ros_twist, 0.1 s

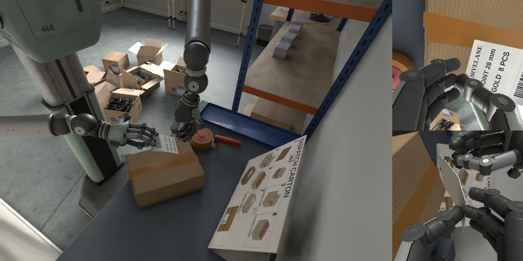R 465 -16 208, 83 48 -26, 25 10 96, 0, tips 0 0 141, 23 23 146, 0 13 144, -23 23 147. L 521 86 195, -12 -19 -97, -45 -87 22, 0, tips 0 7 145, 23 -6 146, 0 -7 147, -23 -3 146. Base. Camera 860 -330 776, -38 58 -72, 82 58 4

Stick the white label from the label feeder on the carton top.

right_twist: {linear: {x: -0.008, y: 0.012, z: -0.009}, angular: {x: -0.08, y: 0.02, z: 0.03}}
right_gripper: {position: 0.000}
right_thumb: {thumb_x: 0.000, thumb_y: 0.000, thumb_z: 0.000}
right_index: {index_x: 0.000, index_y: 0.000, index_z: 0.000}
right_middle: {middle_x: 0.000, middle_y: 0.000, middle_z: 0.000}
right_ring: {ring_x: 0.000, ring_y: 0.000, ring_z: 0.000}
left_twist: {linear: {x: 0.002, y: -0.016, z: 0.009}, angular: {x: 0.01, y: -0.08, z: -0.14}}
left_gripper: {position: 0.000}
left_thumb: {thumb_x: 0.000, thumb_y: 0.013, thumb_z: 0.008}
left_index: {index_x: 0.000, index_y: 0.000, index_z: 0.000}
left_middle: {middle_x: 0.000, middle_y: 0.000, middle_z: 0.000}
left_ring: {ring_x: 0.000, ring_y: 0.000, ring_z: 0.000}
cmd_vel: {linear: {x: 0.000, y: 0.000}, angular: {z: 0.00}}
